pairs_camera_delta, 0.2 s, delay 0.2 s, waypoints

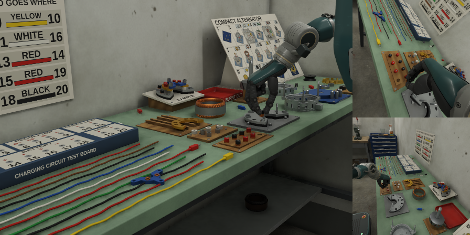R 239 -23 1175, 4 96 26, -100 2 5, 5, tips 15 35 124, 24 54 126, 6 57 125, -10 41 57, -21 41 52. Base. Camera 368, -4 -96 -27

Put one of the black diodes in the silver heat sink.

position x=+39 y=-36 z=+79 rotation rx=-0.1 ry=-0.1 rz=-0.2 grip=-5 thumb thumb_x=+0 thumb_y=+8 thumb_z=-2 index index_x=-1 index_y=-3 index_z=-1 middle middle_x=-1 middle_y=-5 middle_z=-3 ring ring_x=+0 ring_y=+2 ring_z=-1 little little_x=+0 little_y=+1 little_z=-1 | base forward=+0 left=+1 turn_left=+0.0
